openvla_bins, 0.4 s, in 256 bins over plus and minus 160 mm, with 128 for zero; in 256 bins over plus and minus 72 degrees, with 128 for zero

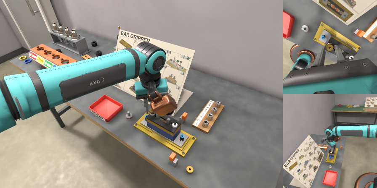R 42 52 727, 8 73 68, 99 -12 1, 32. Camera 666, -9 -73 -68

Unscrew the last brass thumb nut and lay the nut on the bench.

128 130 130 128 128 128 73
